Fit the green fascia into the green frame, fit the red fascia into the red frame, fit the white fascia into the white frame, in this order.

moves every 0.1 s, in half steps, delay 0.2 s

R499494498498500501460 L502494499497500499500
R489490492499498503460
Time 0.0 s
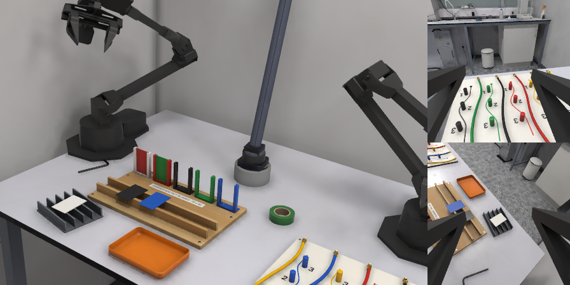C525 R431589575515550415407479471066 L614629462436508424424504565066

R471484479501494506460
R446480459502484512467
R424482439502474521500
R417492417505466531500
R426506399506456537500
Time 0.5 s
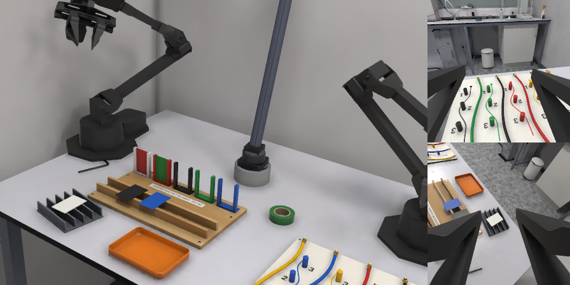C525 R426588571518552416409476466030 L614629462436508424424505565066

R447522392507448544500
R468538394507442546500
R488546405505442547500
R505548416504440546500
R521548425500440543500
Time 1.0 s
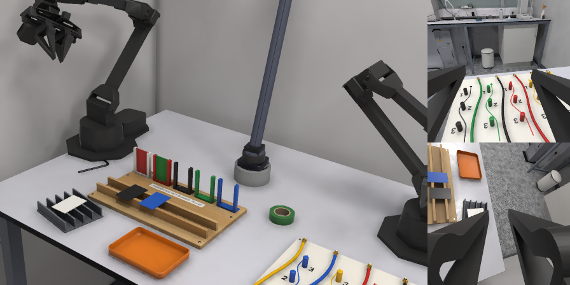C525 R414593553529563428435457437020 L614629462436508424424505565066

R535550434499438541500
R547550443498438542500
R556546452497436540500
R562544460494436540500
R565542465493436538500
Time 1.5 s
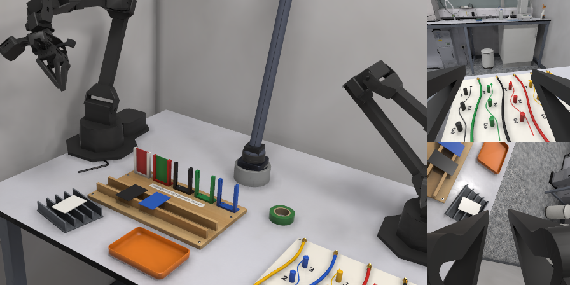C525 R420605539537574444483447417020 L614629462436508424424505565066

R567544473493434538500
R569546481492434536500
R574544490493432533500
R575540496492432532500
R574538503492432532500
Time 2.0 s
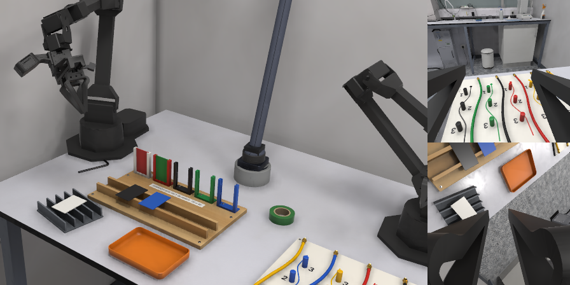C525 R434616534539583461536447423020 L614629462436508424424505565066

R574536510489432531500
R570536517488432529500
R568538525488432529500
R565540529489432526500
R563538530489430526500
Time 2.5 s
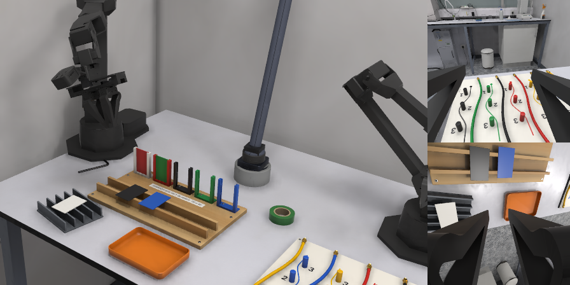C525 R449625537536590475578456455020 L614629462436508424424505565066

R563536532489430526500
R562534535488430524500
R560532540488430524500
R557530542489428522500
R554532546489428522500
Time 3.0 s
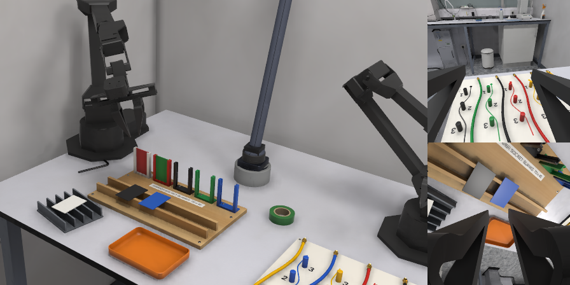C525 R461633543529594485596471501020 L614628462436508424424505565066

R549534549489428522500
R545532551486430521500
R542526553485430519500
R536526551485432519500
R531530549489434517500
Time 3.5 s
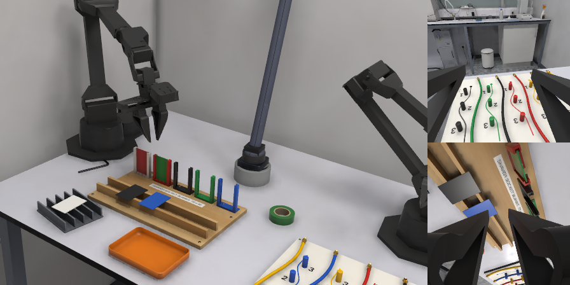C525 R471640553520598491585487550020 L614628462436508424424505565066

R523534540490446515500
R516542530494460510500
R509536518497474506500
R505524509
hold
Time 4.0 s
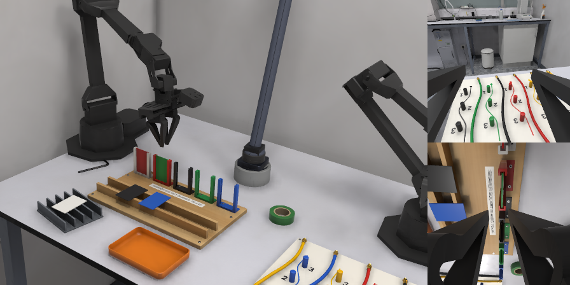C525 R477648562513599492560499580020 L614628462436508424424505565066

R502502499498498501500
hold
R502498499
R502500499501504497500
R499504498504510495500
R498516496508518494500
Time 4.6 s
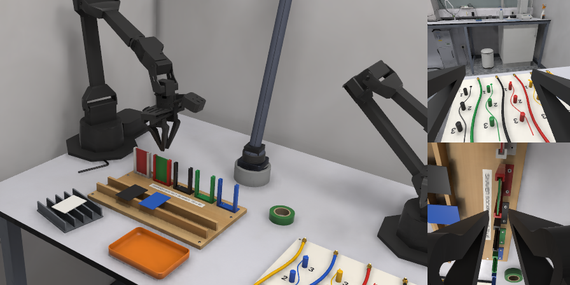C525 R477650563511599492557500582020 L614628462436508424424505565066

R494532494508520494500
R496546493505518493500
R497556495503510494494
R500558496
R501558497
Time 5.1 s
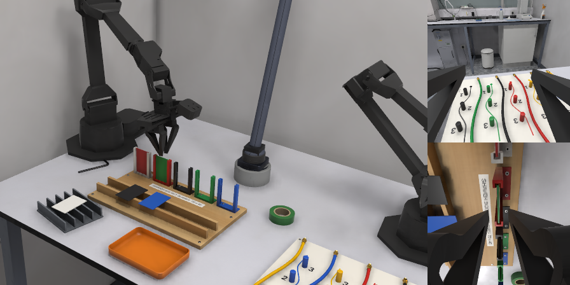C525 R476655563514599496564495577020 L614628462436508424424505565066

R501544497499502498500
R499526498
hold
R501502497500502500486
hold
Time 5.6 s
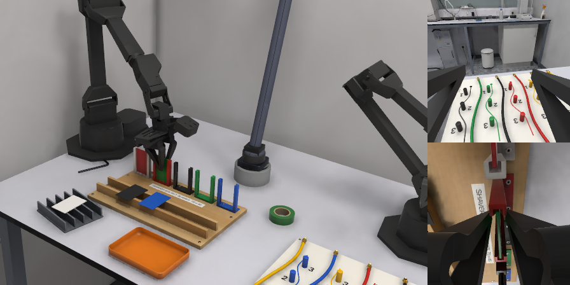C525 R476665563515599496565493575014 L614628462436508424424505565066

hold
hold
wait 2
R502464492496500497500
R505432488494500497500
R503406489
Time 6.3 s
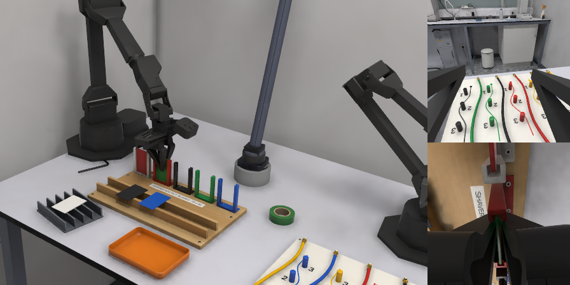C525 R476666563515599497566493575001 L614628462436508424424505565066

R502394490
R502394492
R506396490
R524406473494500497500
R548416454495498498500
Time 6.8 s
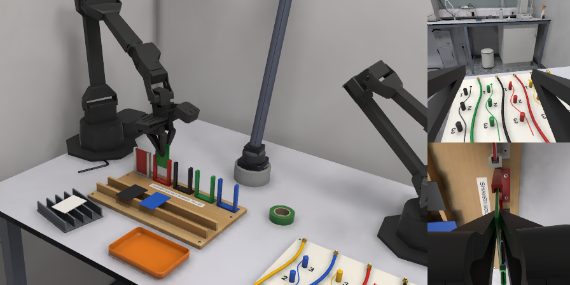C525 R476653563515599497566493575001 L614628462436508424424505565066

R573426438494498497500
R591444433496498497500
R602460427495500496500
R606478427495500496500
R597498435494500494500
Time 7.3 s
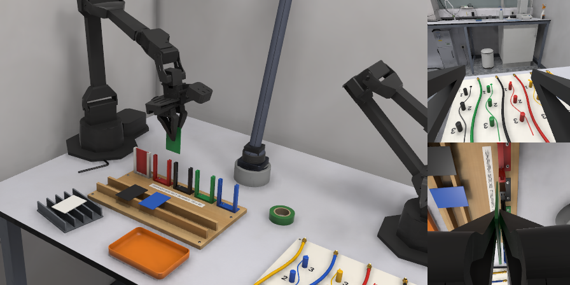C525 R485639555515599495565494576001 L614628462436508424424505565066

R583516447
R555526468
R534528484496500497500
R517518493
hold
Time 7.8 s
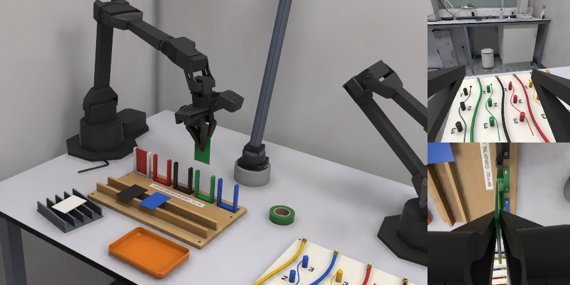C525 R501641544516598494565493576001 L614628462436508424424505565066

hold
hold
R502504499501500502500
R501512502504500503500
R501512502
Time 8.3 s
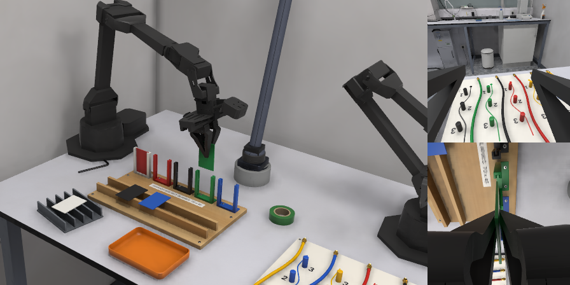C525 R503644544517598494565494576001 L614628462436508424424505565066

hold
R503498501500500500500
hold
R503496501
R503506501501500502500
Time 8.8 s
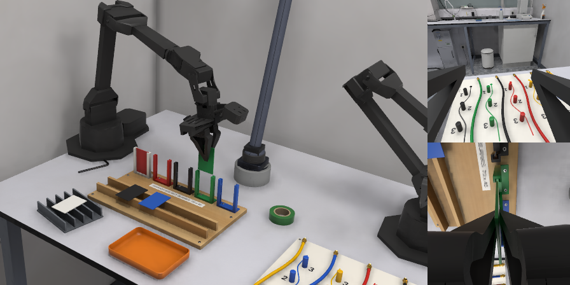C525 R503647544515599496565493576001 L614628462436508424424505565066

R504514500502500504500
R504514500
hold
R502502499
hold
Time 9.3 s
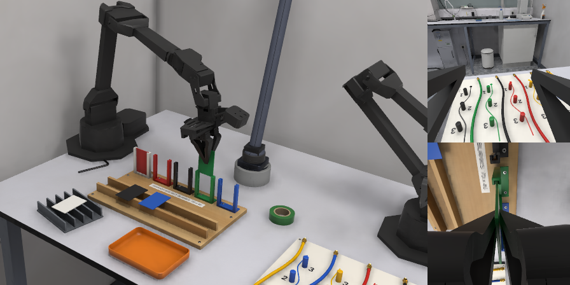C525 R503649544513599497565493576001 L614628462436508424424505565066

R502500499
R504514498499500498500
R504534498498500496500
R505550497
R506558499
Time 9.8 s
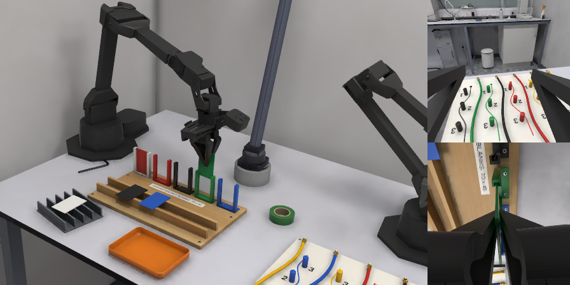C525 R503651544513599497565494576001 L614628462436508424424505565066

R506556499497500495500
R505554497
R505546497
R505534497
R505520497
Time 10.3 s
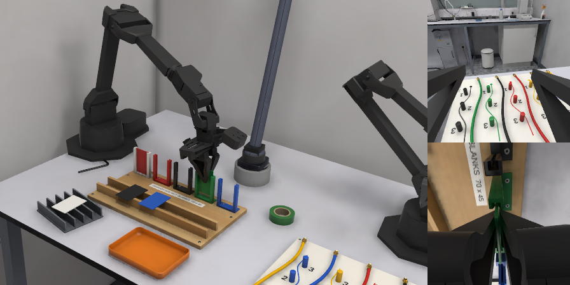C525 R503663544514599497565493575001 L614628462436508424424505565066

hold
hold
R504508498499500498515
hold
hold
hold
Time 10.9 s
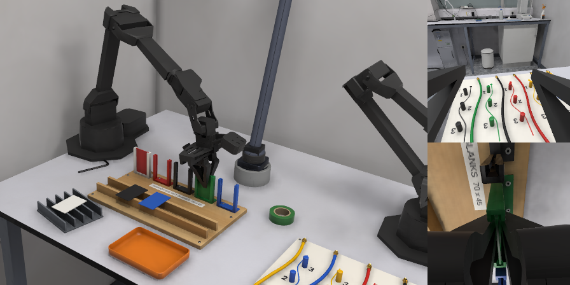C525 R503666544515599496565493575003 L614628462436508424424505565066

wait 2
R507458496496500497500
R511422494494500494500
R505388497493500495500
R495370503493500495504
R464386522499498503500
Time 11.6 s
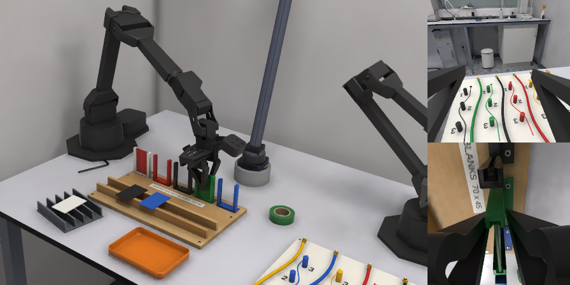C525 R503666544514599498566493575016 L614628462436508424424505565066

R431414541504498512500
R404434554508498516500
R388450562509500518500
R385458569509500518500
R387466577511500517500
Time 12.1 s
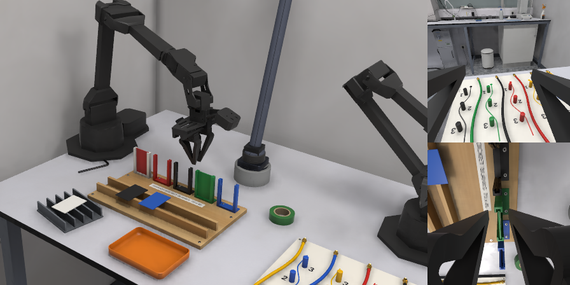C525 R495650549508600501565494576020 L614628462436508424424505565066

R390478582512498518500
R392488583512498518500
R398502580512500518500
R408512570510500515500
R432522550507500510500
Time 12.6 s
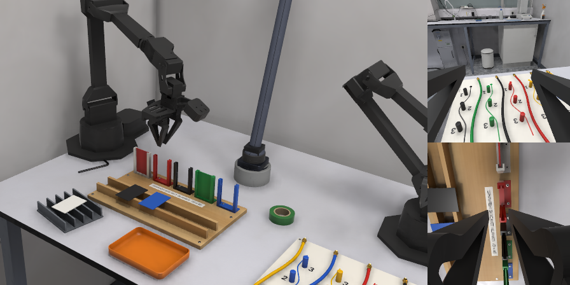C525 R473647564494599511566496575020 L614628462436508424424505565066

R455526531503500505500
R476518515
R489508506
hold
hold
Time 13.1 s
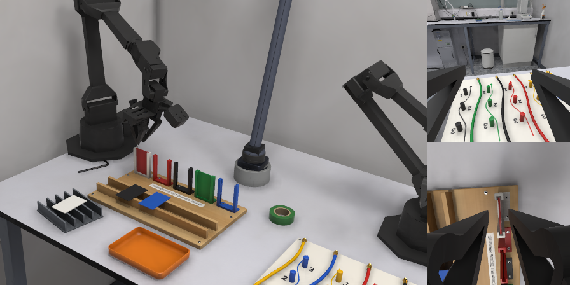C525 R460652575486597518566496575020 L614628462436508424424505565066

R501512497499500498500
R504532498500500500500
R501550497
R498556496500502500494
R497552495500502500500
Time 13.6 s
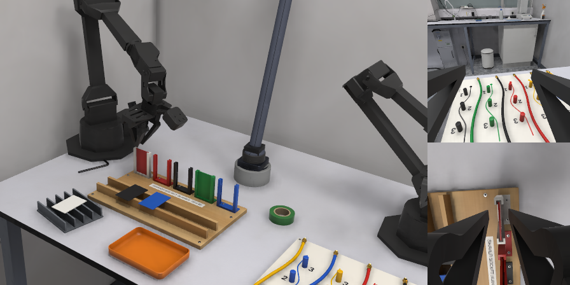C525 R459654575486597518566496575020 L614628462436508424424505565066

R497546495
R498532496
hold
hold
R498502496499500498486
